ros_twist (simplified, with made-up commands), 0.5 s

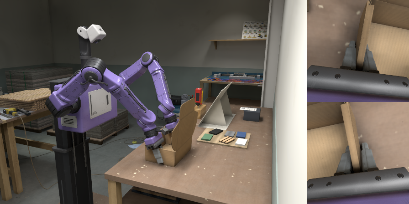R 530 -88 24, 38 -2 -93, -6 -100 0, 21. L 545 141 27, 39 -2 -92, -5 -100 -1, 14. Base. Camera 971 -1111 574, -41 88 -23, 91 42 -1

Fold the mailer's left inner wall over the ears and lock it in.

right_twist: {linear: {x: 0.000, y: 0.000, z: 0.000}, angular: {x: 0.00, y: 0.00, z: 0.00}}
right_gripper: {position: 0.021}
left_twist: {linear: {x: -0.001, y: 0.004, z: 0.000}, angular: {x: 0.08, y: 0.00, z: -0.01}}
left_gripper: {position: 0.030}
cmd_vel: {linear: {x: 0.000, y: 0.000}, angular: {z: 0.000}}
